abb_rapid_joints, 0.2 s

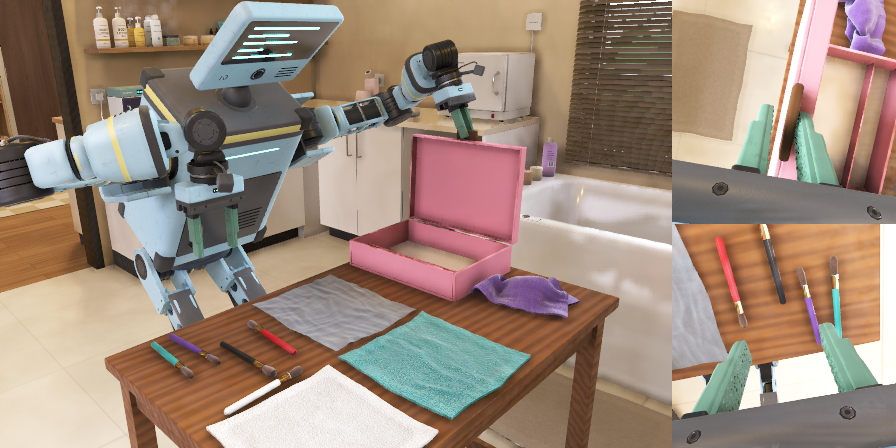R joints 135 60 -86 121 -77 99 -117, 432 -273 940, 0 0 -100, -2 -100 0, 59. L joints 151 84 -85 110 92 -98 25, 465 476 1049, 42 2 -91, -2 -100 -3, 19. Torso joints 316. Base. Camera 1265 -785 1287, -68 66 -31, 70 71 -3
T_ROB_R: MoveAbsJ [135.2,60.5,-85.7,121.2,-76.9,99.4,-116.8], vmax, fine, tool0;
T_ROB_R: g_MoveTo 59.4;
T_ROB_L: MoveAbsJ [151.0,83.9,-85.4,110.2,91.8,-97.8,24.7], vmax, fine, tool0;
T_ROB_L: g_MoveTo 19.4;
Set_torso [315.7];
Set_base [0.0,0.0,0.0];

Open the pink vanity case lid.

T_ROB_L: MoveAbsJ [150.7,84.8,-85.2,109.4,92.3,-97.0,23.6], vmax, fine, tool0;
T_ROB_L: g_MoveTo 19.1;
Set_base [0.1,0.0,0.0];
